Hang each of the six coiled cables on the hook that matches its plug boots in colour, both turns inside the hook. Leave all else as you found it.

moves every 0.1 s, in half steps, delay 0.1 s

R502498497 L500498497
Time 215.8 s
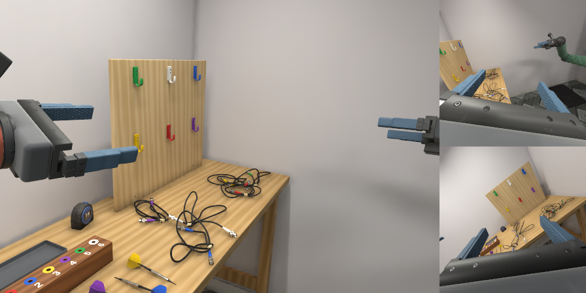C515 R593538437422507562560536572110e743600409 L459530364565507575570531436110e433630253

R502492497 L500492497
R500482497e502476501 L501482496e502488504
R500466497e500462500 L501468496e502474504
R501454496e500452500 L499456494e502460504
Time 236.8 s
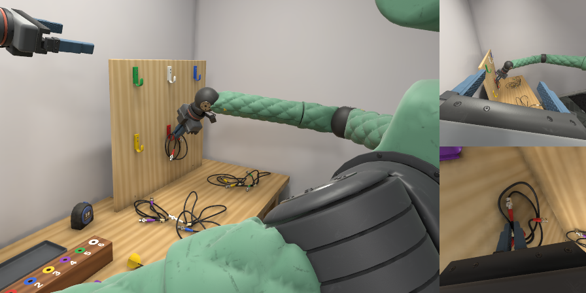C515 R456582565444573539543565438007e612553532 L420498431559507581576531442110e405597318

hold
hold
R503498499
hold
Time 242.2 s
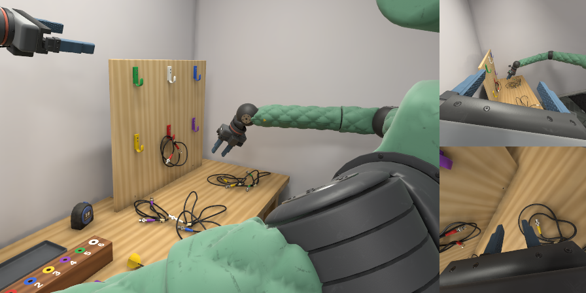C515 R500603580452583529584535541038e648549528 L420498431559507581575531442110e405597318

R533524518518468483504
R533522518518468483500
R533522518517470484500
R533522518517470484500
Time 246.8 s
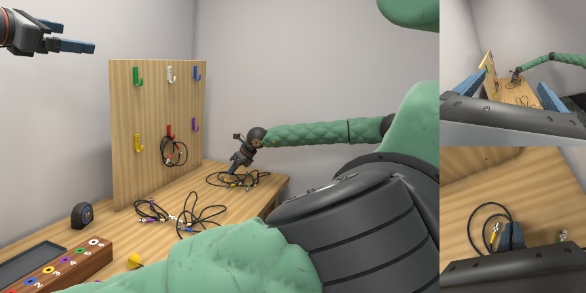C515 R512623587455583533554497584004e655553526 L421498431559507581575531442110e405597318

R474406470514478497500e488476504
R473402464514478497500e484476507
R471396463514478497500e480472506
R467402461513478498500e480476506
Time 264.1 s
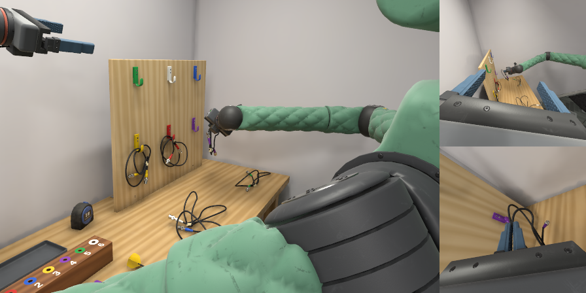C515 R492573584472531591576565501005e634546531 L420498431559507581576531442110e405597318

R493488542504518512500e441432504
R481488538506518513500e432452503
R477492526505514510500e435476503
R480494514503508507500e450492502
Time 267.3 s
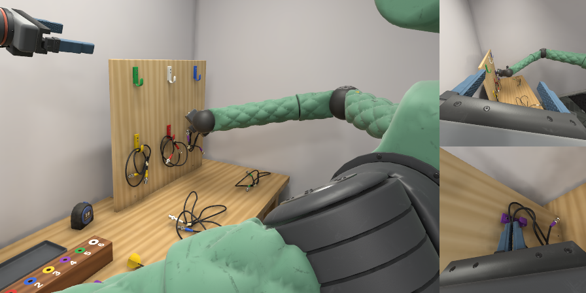C515 R472577598478525594569572497005e608535532 L420498431559507581576531442110e404597318

R503524499e475504499
R501520498e478502498
R501518498e478504498
R501510498e478504498
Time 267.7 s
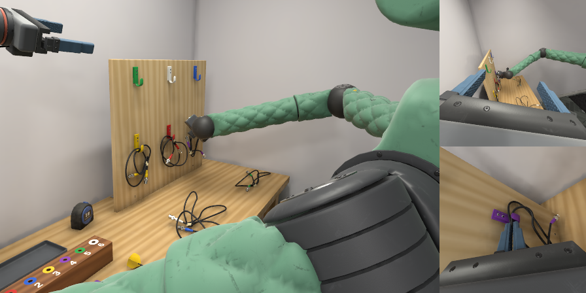C515 R472582597478525594569572497005e607534531 L420498431559507581576531442110e405597318

Re482506498
R504498498
R504498498
hold
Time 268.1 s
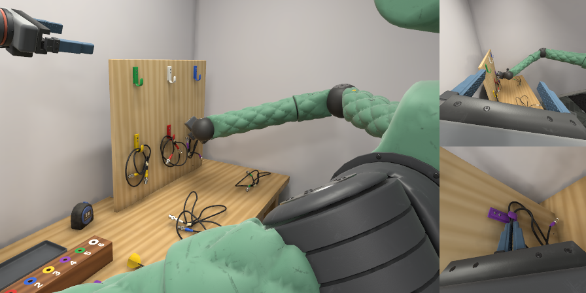C515 R472583597478525594569572497005e606534531 L420498431559507581576531442110e405597318

hold
hold
hold
hold
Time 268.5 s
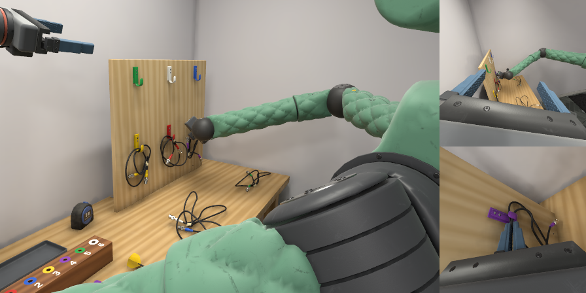C515 R472583597478525594569572497005e606534531 L420498431559507581576531442110e405597318

hold
hold
hold
hold
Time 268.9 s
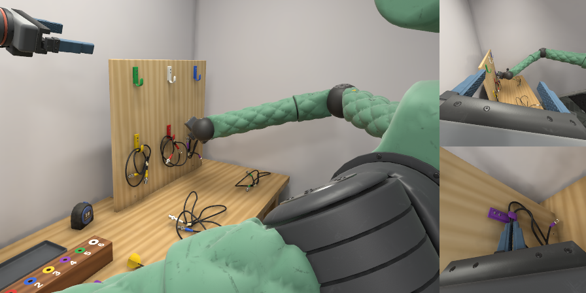C515 R472583597478525594569572497005e606534531 L420498431559507581576531442110e405597318

hold
hold
hold
R504498498500500500516
R505500499
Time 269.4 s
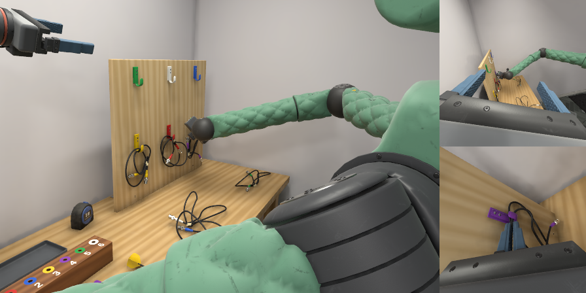C515 R472583597478525594569572497005e606534531 L420498431559507581576531442110e405597318

R507502497
R507502497e487502499
R507502497e482498498
R506500494
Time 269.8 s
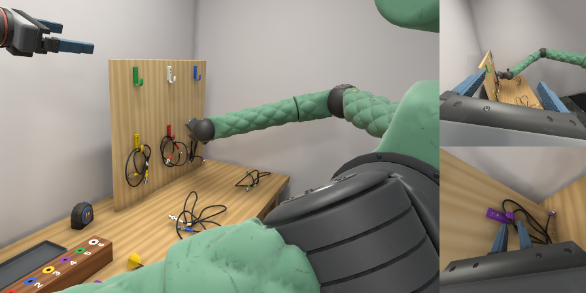C515 R473584597478525594569572497021e607533531 L420498431559507581576531442110e405597318

R511496490
R518486483
R534478471
R547476461e532492501
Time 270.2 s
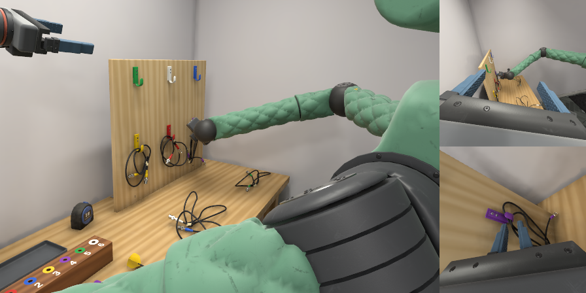C515 R476583594478525594569572497021e611532531 L420498431559507581576531442110e405597318

R547478465e528492501
R535486474e519494500
R517494487
hold
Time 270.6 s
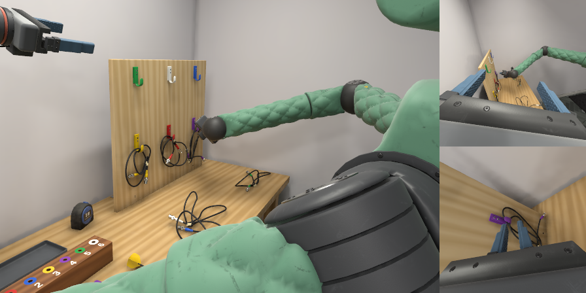C515 R484580588478525594569572497021e618530531 L420498431559507581576531442110e405597318

hold
hold
R504496498
hold
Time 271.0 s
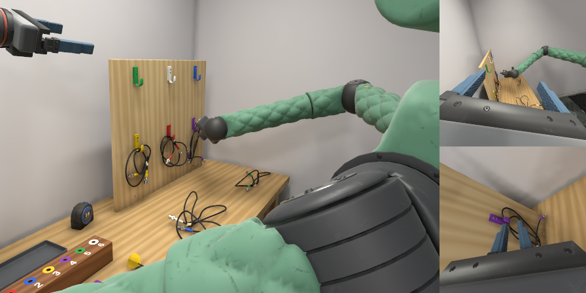C515 R484580588478525594569572497021e618530531 L420498431559507581576531442110e405597318

R505496499
hold
hold
hold
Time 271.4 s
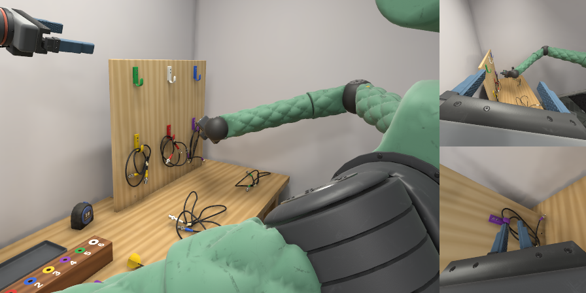C515 R484580588478525594569572497021e618530531 L420498431559507581575531442110e405597318

R504496498
R511500497497500498500
R522506495491502495505
R537514490487504490500
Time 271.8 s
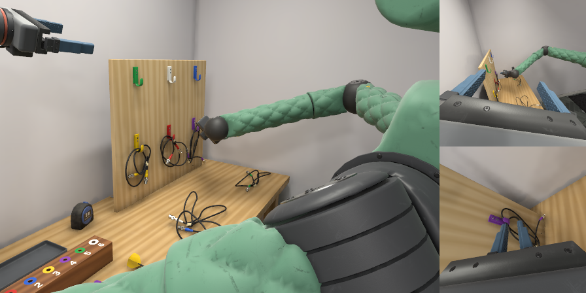C515 R485580588478526594570572496021e619530531 L420498431559507581576531442110e405597318

R551522486482504484509e517494499
R569532483476506481500e527492498
R580536481471506478505e534496498
R584538478471506475500e534500498
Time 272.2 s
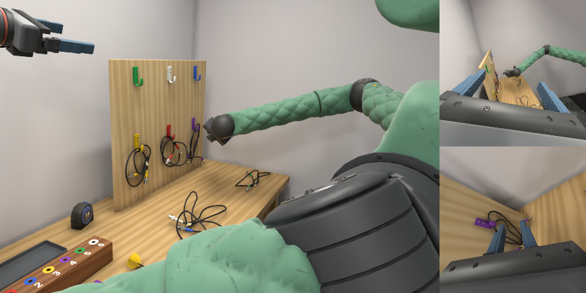C515 R497586585486542590577561484036e629528531 L420498431559507581575531442110e405597318

R584536478471508475505e530500497
R584538478471508475500e530502497
R582536477470506477506e528502496
R584534478470508477500
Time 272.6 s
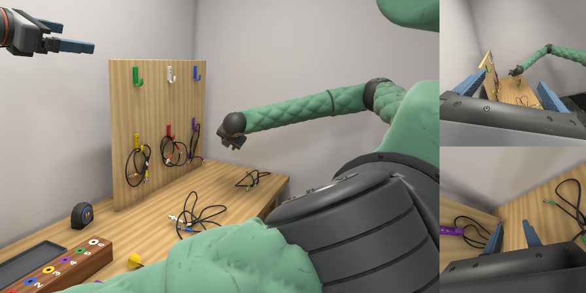C515 R514595580499561579585542469047e638527529 L420498431559507581576531442110e405597318

R585536477471508475505
R586536475469508474500
R581534475471508475504e518502497
R575530478474506477500
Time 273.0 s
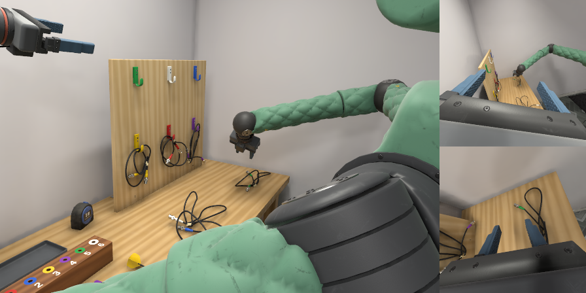C515 R531602575514576564589519458056e647528528 L420498431559507581575531442110e405597318

R561524481478506482500
R546516486482504487500
R530508490489502491500
hold
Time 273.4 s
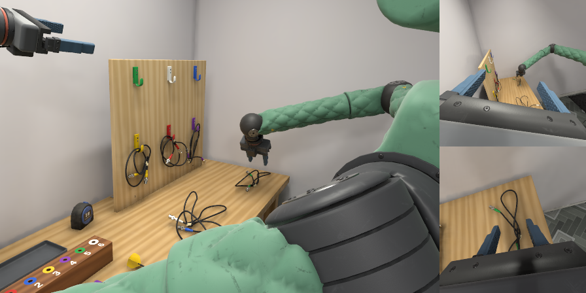C515 R542607572525581553589503454056e650529527 L420498431559507581575531442110e405597318

hold
hold
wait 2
R498498499
hold
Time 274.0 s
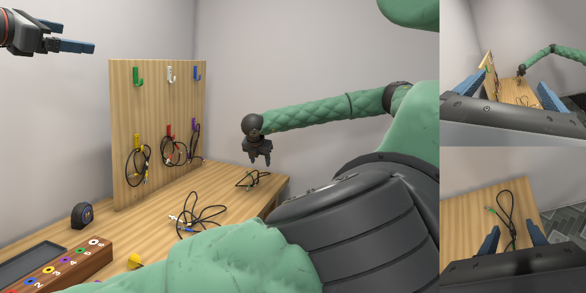C515 R544608572526582551589500453056e651529527 L420498431559507581575531442110e405597318

hold
hold
R499502497500502500500
R500510500500504500478
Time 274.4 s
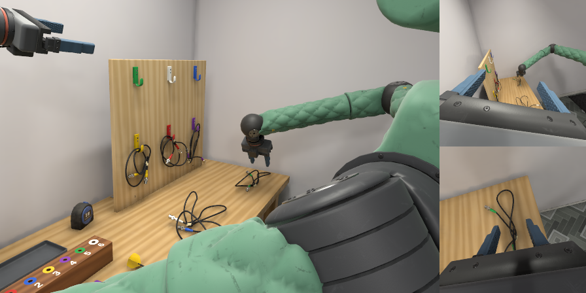C515 R543608572527582551588500453056e650529527 L421498431559507581575531442110e405597318

R499522502500506500500
R501532503500506500470
R501536503500506500500
R501538503e467512508
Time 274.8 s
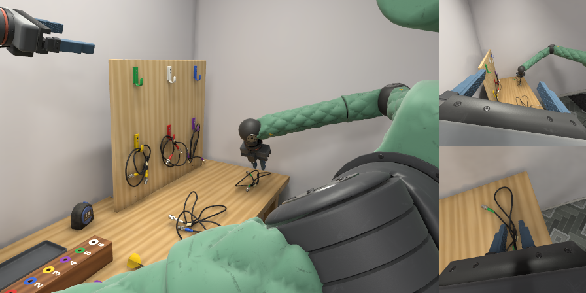C515 R543615573529582549586500449026e647532528 L420498431559507581576531442110e405597318

R500536500500502500500
R501528498
R501518498
R501510498
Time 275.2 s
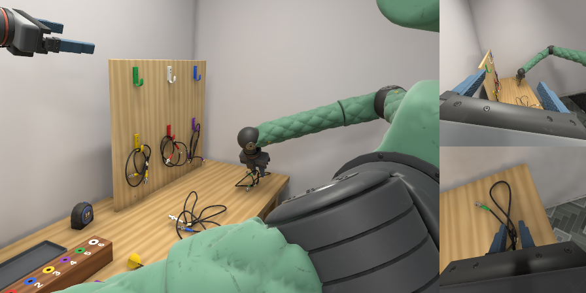C515 R543622573530582549586500449026e646533529 L420498431559507581575531442110e405597318

hold
hold
R501496498500500500474
hold
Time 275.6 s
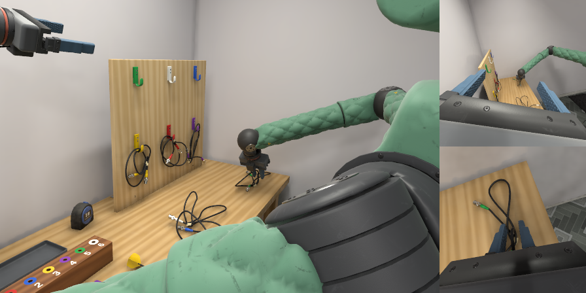C515 R543623573529582549586500449026e645534529 L420498431559507581575531442110e405597318

hold
hold
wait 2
R499490497
R499480497
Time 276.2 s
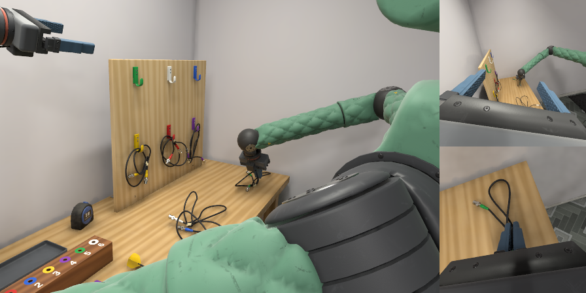C515 R543623573529582549586500449005e645534529 L420498431559507581575531442110e405597318

R498458496502494501500
R496438495500486500500
R491418492500478500500e508472495
R486404492500474500500e513468494
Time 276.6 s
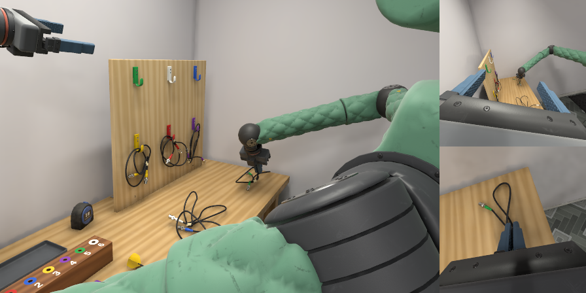C515 R542614573526582551589500454005e649530527 L421498431559507581575531442110e405597318

R482406487500468500500e511468493
R478418482498464499500
R474434477498462499500
R472446476500462500500
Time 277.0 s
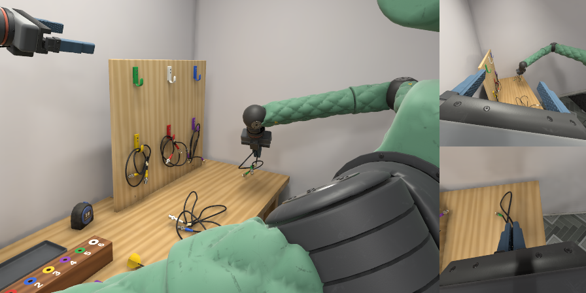C515 R538596570514582555597499477005e655524525 L420498431559507581575531442110e405597318

R472452473500460500500
R473456472500460500500
R471456471500460500500
R471456471499462502500e502486497
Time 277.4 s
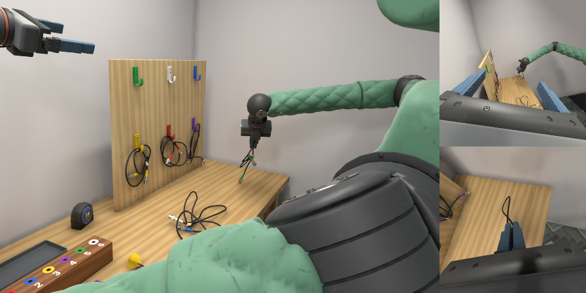C515 R532587565498582557600499505005e659523524 L420498431559507581575531442110e405597318

R471456471497460501500
R471456471498460499500
R472456469500460500500
R472458469500460500500
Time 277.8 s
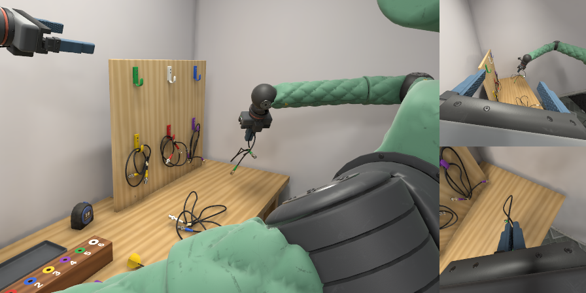C515 R527579560484583553595499530005e661521522 L421498431559507581575531442110e405597318

R472456469497460501500
R472456469497460501500
R472456469499462502500e496488500
R473454467500460500500e493486500
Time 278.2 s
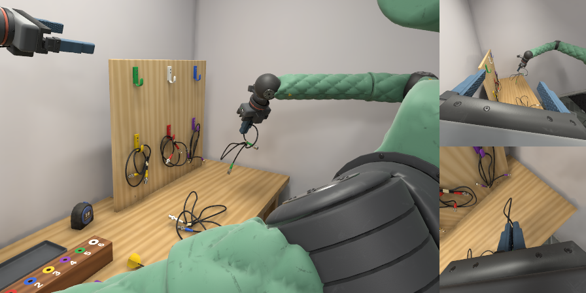C515 R520570553468584545581499559005e664519521 L420498431559507581575531442110e405597318

R473456467500460500500e490488501
R473456467500460500500
R471456466500460500500
R470456465500460500500
